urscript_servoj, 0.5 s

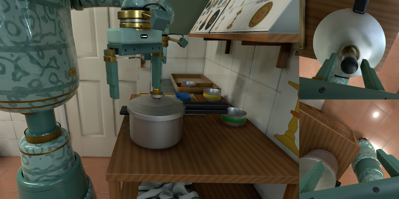R joints 98 56 -106 120 115 -94 137, 387 -249 1095, 1 -1 -100, -71 -71 0, 110. L joints 94 3 -110 80 -109 84 -128, 441 -27 1049, -1 0 -100, 0 -100 0, 50. Torso joints 469. Base. Camera 415 -647 1207, 0 94 -33, 100 0 1
servoj([1.7149, 0.9817, -1.8541, 2.0880, 2.0003, -1.6436, 2.3835]) # right
rq_move(0) # right
servoj([1.6411, 0.0528, -1.9164, 1.4018, -1.8992, 1.4694, -2.2391]) # left
rq_move(138) # left
set_torso([0.469])
set_base([0.000, 0.000, 0.0000])

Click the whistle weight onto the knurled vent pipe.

servoj([1.7160, 0.9805, -1.8542, 2.0888, 2.0010, -1.6444, 2.3856]) # right
servoj([1.7574, 0.1592, -1.8731, 1.6411, -1.8837, 1.5290, -2.1488]) # left
rq_move(0) # left
